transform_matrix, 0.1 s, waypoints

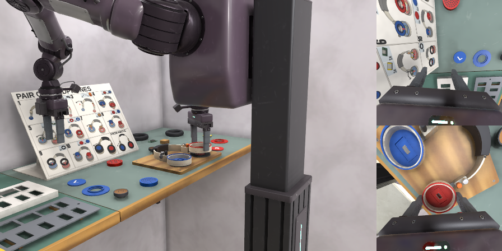R 289 -270 49, 0 -1 -100, 87 -49 0, 82. L 546 158 131, 0 0 -100, -99 14 0, 61. Base. Camera -394 803 375, 55 -81 -20, -83 -56 -1
right matrix: 0.491 0.871 0.001 0.289 0.871 -0.491 -0.005 -0.270 -0.004 0.003 -1.000 0.049; gripper: 0.082
left matrix: -0.139 -0.990 0.000 0.546 -0.990 0.139 -0.002 0.158 0.002 -0.001 -1.000 0.131; gripper: 0.061
base: 0.000 0.000 0.000

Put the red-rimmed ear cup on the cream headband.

right matrix: 0.491 0.871 0.001 0.289 0.871 -0.491 -0.005 -0.270 -0.004 0.003 -1.000 0.046; gripper: 0.072
left matrix: -0.139 -0.990 0.000 0.546 -0.990 0.139 -0.005 0.159 0.005 -0.001 -1.000 0.131
